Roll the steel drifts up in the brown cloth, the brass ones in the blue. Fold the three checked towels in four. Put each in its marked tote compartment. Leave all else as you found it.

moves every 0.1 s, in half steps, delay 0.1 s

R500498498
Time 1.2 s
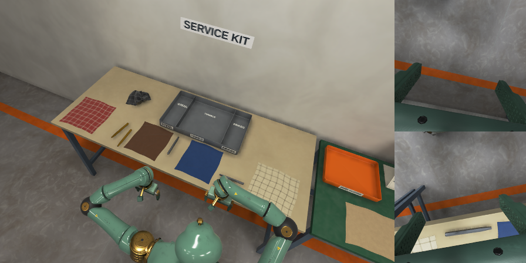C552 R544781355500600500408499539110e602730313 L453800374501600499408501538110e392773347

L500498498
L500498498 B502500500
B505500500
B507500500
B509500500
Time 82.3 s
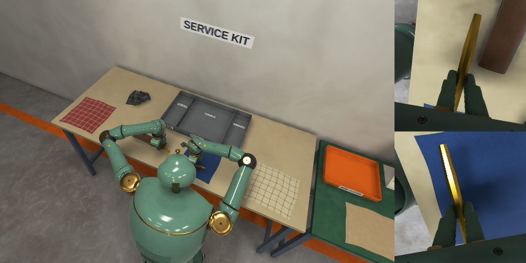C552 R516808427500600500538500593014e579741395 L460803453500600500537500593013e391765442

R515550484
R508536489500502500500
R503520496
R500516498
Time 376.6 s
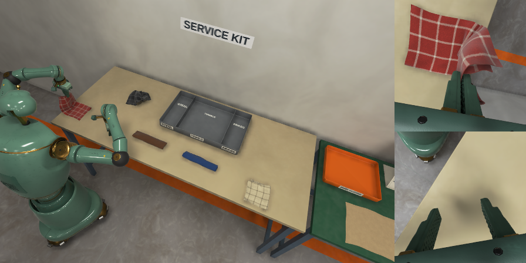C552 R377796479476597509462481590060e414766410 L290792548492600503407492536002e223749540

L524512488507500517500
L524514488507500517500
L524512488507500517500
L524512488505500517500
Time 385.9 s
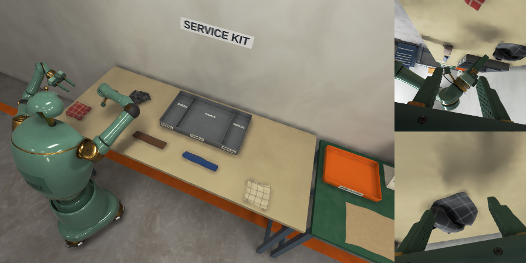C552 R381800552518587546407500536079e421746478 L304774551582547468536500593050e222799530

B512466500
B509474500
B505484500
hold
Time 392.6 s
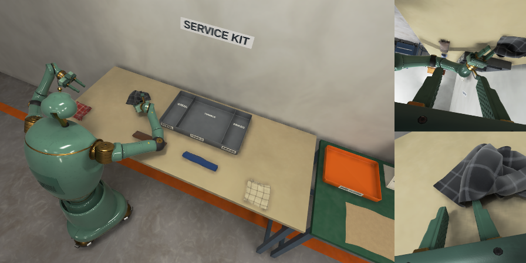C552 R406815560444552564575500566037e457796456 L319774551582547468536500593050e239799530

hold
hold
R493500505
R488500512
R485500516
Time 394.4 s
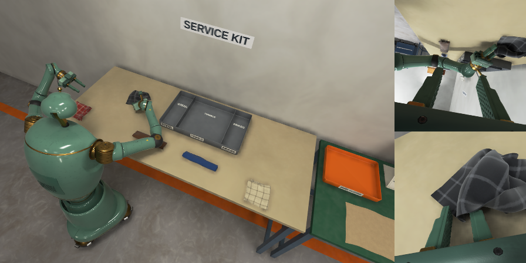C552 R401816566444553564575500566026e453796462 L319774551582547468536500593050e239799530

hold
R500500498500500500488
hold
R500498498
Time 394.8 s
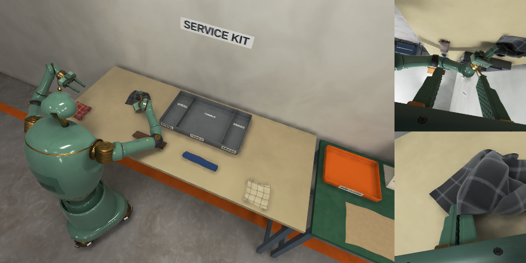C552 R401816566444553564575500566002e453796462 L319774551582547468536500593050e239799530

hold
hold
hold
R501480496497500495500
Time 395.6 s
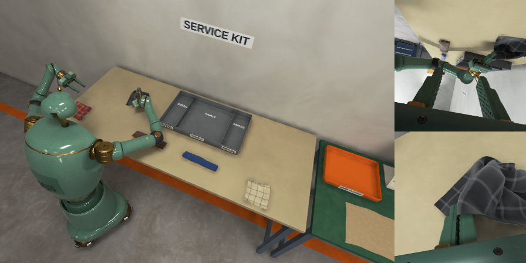C552 R402808564447559561575500566002e454790464 L319774550582547468536500593050e239799530

R502450490491502493500
R500448488489508492500
R497444483485516490500
R497442481485520490500
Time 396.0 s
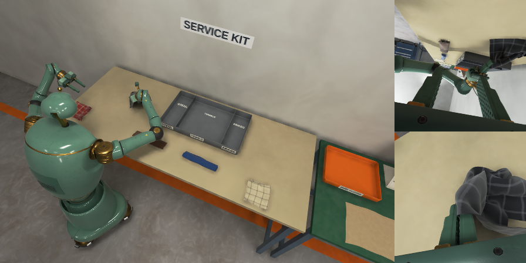C552 R402797562453567558578501562002e455781466 L319774551582547468536500593050e239799530

R499442480485520492500
R497442479485520492500
R497442481485520492500
R497440481485520490500
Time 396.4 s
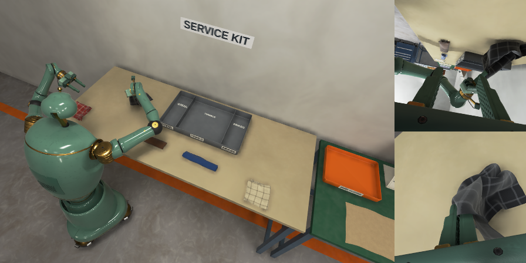C552 R401785558467576556587502549002e454769468 L319774551582547468536500593050e239799530

R499440480485520490500
R497442479485520492500
R497442479485520492500 L500498498
R494442473487524494500 L509492497499500496500
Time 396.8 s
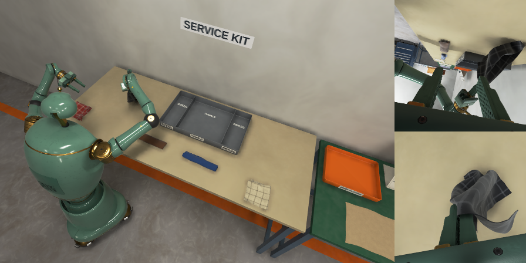C552 R401772553480583551593501536002e449756470 L319774551582547468536500593050e239799530

R491446464486528496500 L517484495497500491497
R490448460486528498500 L521482493496500489500
R490448460486528498500 L521482493496500487500
R490446460486528498500 L521482493496500487500
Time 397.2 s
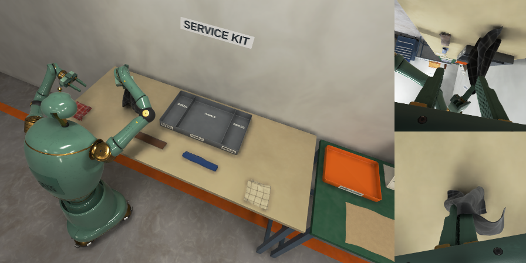C552 R399761546491589545599501516002e444744470 L322771550585541467536500593047e241800531

R488446460486528498500 L521480493496500489500
R490448460486530498500 L521480493496498489500
R490450460486528498500 L521482493496498489500
R488462462488526498500 L532482489496500489500
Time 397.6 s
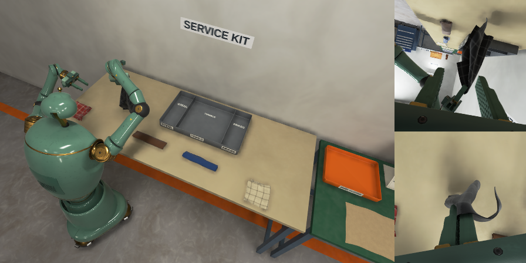C552 R397749537501593537600501494002e438732468 L327767549588533466536500593047e245803532

R488474462490524500500 L545480485496500487500
R490480462492524501500 L551478482496500487500
R490480462492524501500 L552480480496500487500
R488480462494522501500 L550480480496500487500e547518507
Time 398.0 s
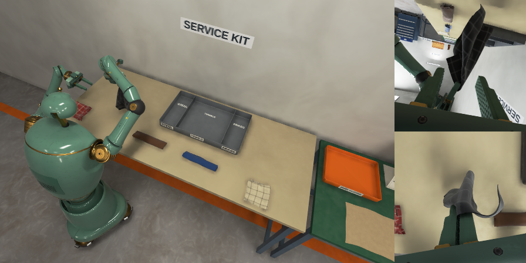C552 R394744529507595529597500476002e433724465 L337763545591524465536500593047e252806533

R489482466494520501500 L545480483496500489500e546516505
R493488479496514501500 L528486488
hold
hold
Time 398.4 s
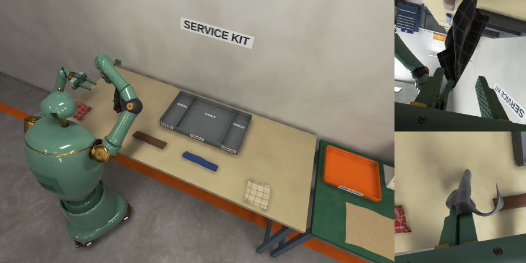C552 R392741524509596525593500464002e430721463 L344760542592518464536500593047e260808535

hold
hold
hold
hold
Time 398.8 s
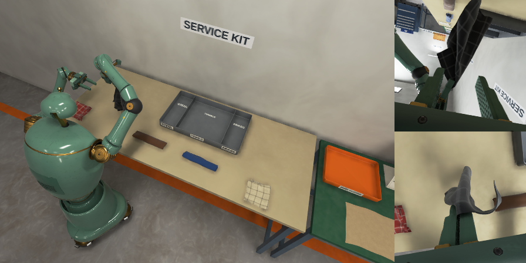C552 R392741524509597525593500464002e430721463 L344760543592518465536500593047e260808535

hold
R502498498
R504498499
hold
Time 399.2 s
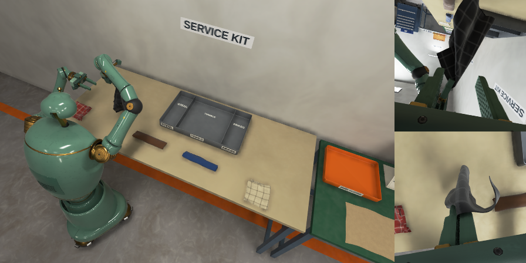C552 R392741524509597525593500464002e430721463 L344760543592518465536500593047e260808535

hold
hold
hold
hold
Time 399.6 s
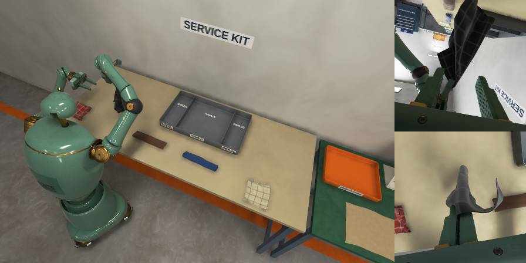C552 R392741524509596525593500464002e430721463 L344760543592518465536500593047e260808535

hold
hold
hold
hold
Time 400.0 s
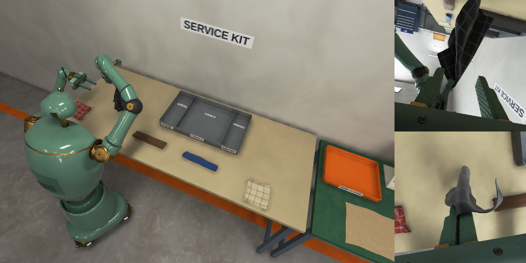C552 R392741524509596525593500464002e430721463 L344760543592518465536500593047e260808535

hold
hold
hold
hold
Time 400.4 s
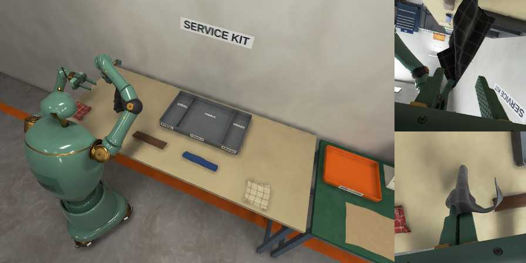C552 R392741524509596525593500464002e430721463 L344760543592518465536500593047e260808535

hold
hold
hold
hold
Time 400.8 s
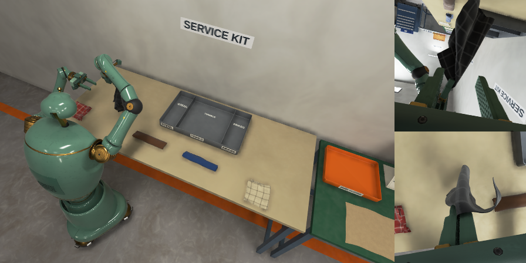C552 R392741524509596525593500464002e430721463 L344760543592518465536500593047e260808535

hold
hold
hold
hold
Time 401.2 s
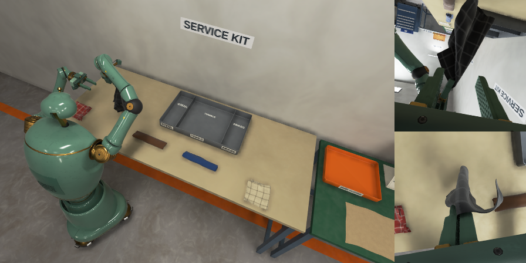C552 R392741524509596525593500464002e430721463 L344760543592518465536500593047e260808535

hold
hold
hold
hold
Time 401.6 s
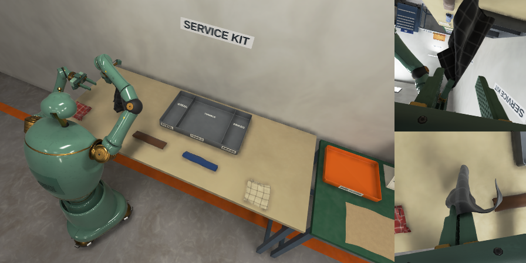C552 R392741524509596525593500464002e430721463 L344760543592518465536500593047e260808535

hold
hold
hold
hold
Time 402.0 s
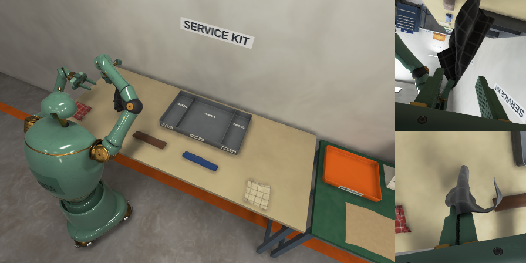C552 R392741524509596525593500464002e430721463 L344760543592518465536500593047e260808535

hold
hold
hold
Le478490501
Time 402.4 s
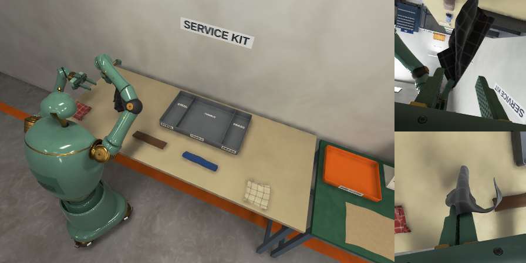C552 R392741524509596525593500464002e430721463 L344760543592518465536500593047e260808535

Le449470500
Le436454498
Le438448496
Le442448495
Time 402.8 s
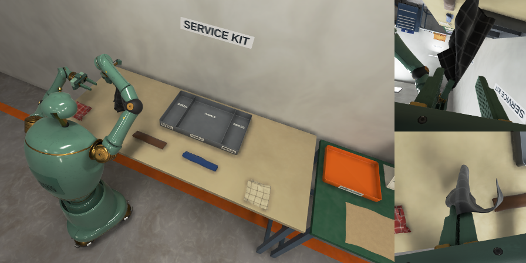C552 R393741524509596525593500464002e430720463 L345760542592518464536500593047e252802535

Le448446494
Le455444493
Le461448492
hold
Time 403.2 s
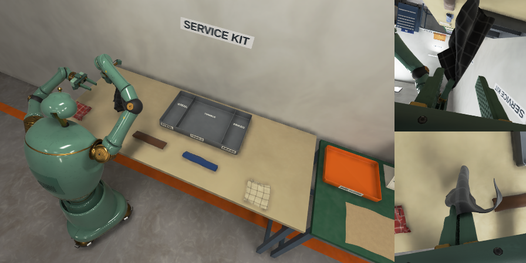C552 R393741524509596525593500464002e430720463 L345760543592518465536500593047e241791534

Le490488496
hold
hold
hold
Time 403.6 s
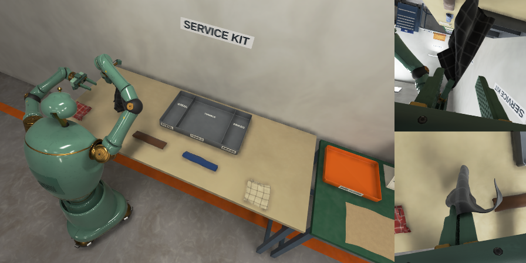C552 R393741524509596525593500464002e430720463 L344760543592518465536500593047e238786533

hold
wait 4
R498500500500512500500
R496500499500524500500 Le508510503
R496498499500526500500 L500498498
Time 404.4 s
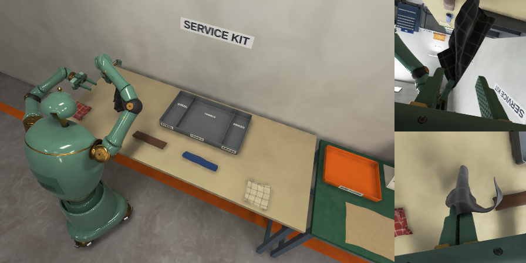C552 R392741524511597524591500459002e430720463 L344760543592518465536500593047e238786533

R496498499500526500500
R496498499500528500500 L503498496
R496498499500528498500
R496498501500526498500 L500498498
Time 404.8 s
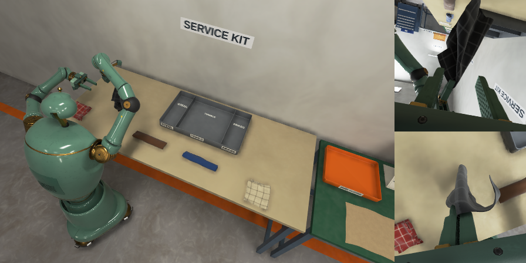C552 R392741524515597521581500441002e427719464 L345760542592518465536500593047e239787533

R496498499500526500500 L500498498
R496498499500526500500
R496500499500528500500 L503498496
R496498499500528500500
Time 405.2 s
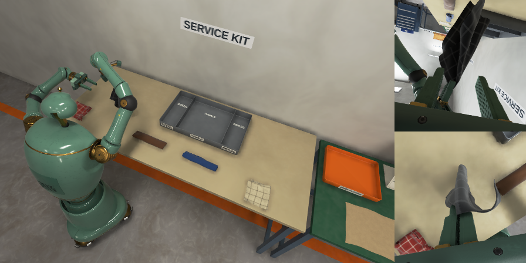C552 R391741524519597517567500426002e423717465 L345760542592518465536500593047e239787533

R496498499500526500500
R494498499500526498500 L500498498
R494498499502528498500
R496498499502528500500 L500498498
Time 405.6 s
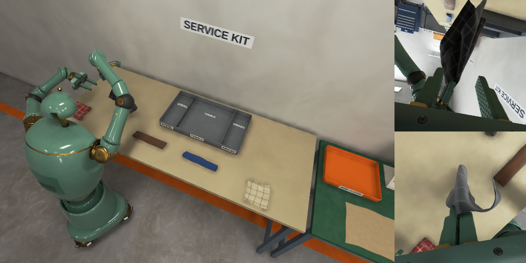C552 R390740525523597513551500414002e419716466 L345760542592518465536500593047e239787534

R496498499500526500500 L502498498
R496500499500526500500 L503498496
R494500499500526500500
R496498499500526500500 L500498498
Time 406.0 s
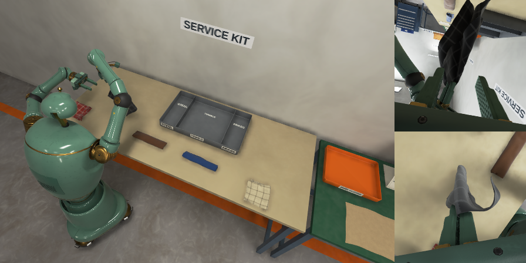C552 R389740525525597508532500405002e416715467 L346760542592518465536500593047e240787534

R496498499500528500500
R494498499500528500500 L502498498
R494498499502526500500
R494498499502526498500
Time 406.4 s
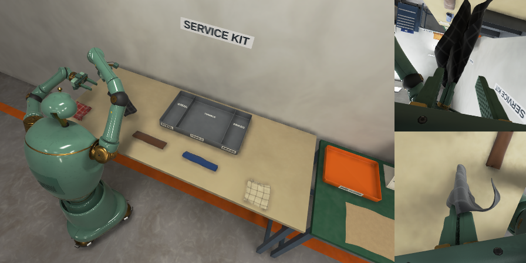C552 R388740525526597503512500401002e412714468 L346759542592518465536500593047e240787534

R496498497500528500500 L501498496
R494498499500528500500
R494498499500526500500 L500498498
R494498499500526500500e476492498 L500498498
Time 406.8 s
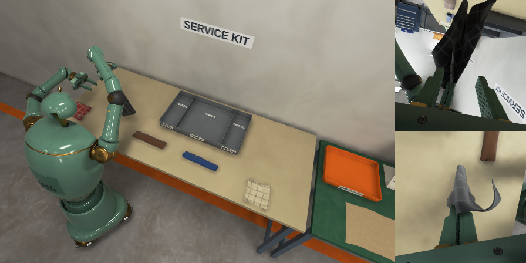C552 R386740525526597498491500400002e408714469 L346759541592518465536500593047e240787534

R494498499500526500500 L502498498
R494498499502528500500
R494498499502526500500 L500498498
R498498498500516500500 L500498498
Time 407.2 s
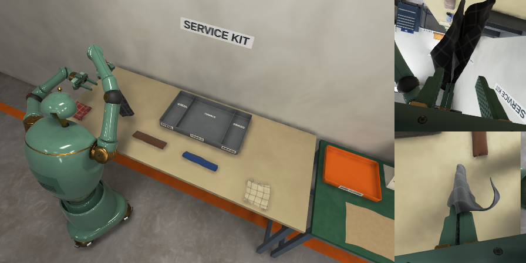C552 R385740525525597493472500404002e403713470 L346759541592518465536500593047e240787534

R498498498
hold
hold
hold
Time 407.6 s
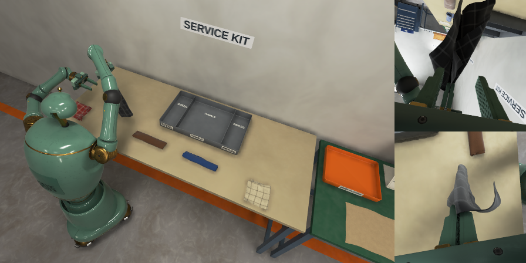C552 R385740525524597492467500405002e402713470 L346759541592518465536500593047e240787534

hold
hold
L503498496
R498500498
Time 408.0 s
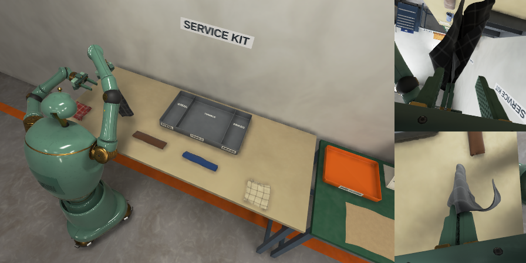C552 R385740525524597492467500405002e402713470 L347759541592518465536500593047e240787534

hold
hold
hold
hold
